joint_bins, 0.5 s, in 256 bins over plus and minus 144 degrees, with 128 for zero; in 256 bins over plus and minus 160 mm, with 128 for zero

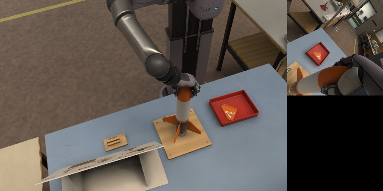R joints 126 58 45 85 -34 -72 -83, 486 -231 1065, 0 -1 -100, -2 100 -1, 42, tips 12 11 105, 17 65 105, 3 66 105, -11 59 102. Torso joints 834. Base. Camera 994 -426 1780, -60 6 -80, 21 97 -8

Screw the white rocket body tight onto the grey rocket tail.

152 125 103 148 99 155 194 86 128 128 128 128 128 128 128 128 128 129 126 128 127 128 128 128
